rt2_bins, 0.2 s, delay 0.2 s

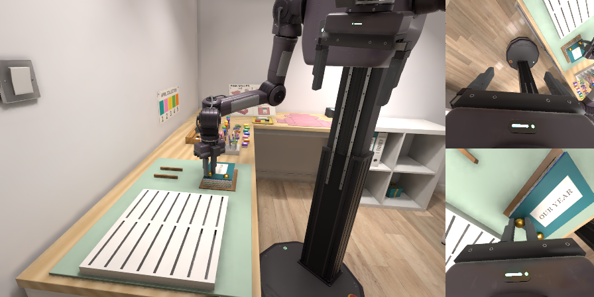R 386 -279 69, 0 0 -100, -100 1 0, 21. L 397 162 421, -15 -10 -98, -1 -99 10, 110. Base. Camera 839 348 465, -59 -72 -36, -78 63 3

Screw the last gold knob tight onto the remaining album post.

0 128 128 128 128 128 61 255 128 128 128 128 128 128 0 128 128 128
